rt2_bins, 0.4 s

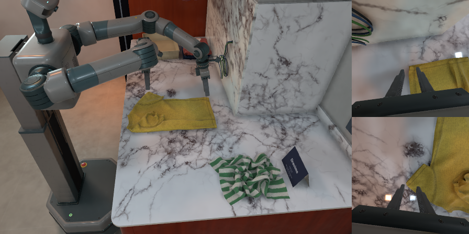R 452 229 62, 0 -6 -100, -1 -100 6, 40. L 795 154 56, 18 -7 -98, 1 -100 7, 40. Base. Camera 551 -1078 959, 4 75 -66, 100 -6 -1

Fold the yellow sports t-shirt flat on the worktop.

0 129 128 123 128 128 128 175 128 127 124 127 129 128 183 128 128 128
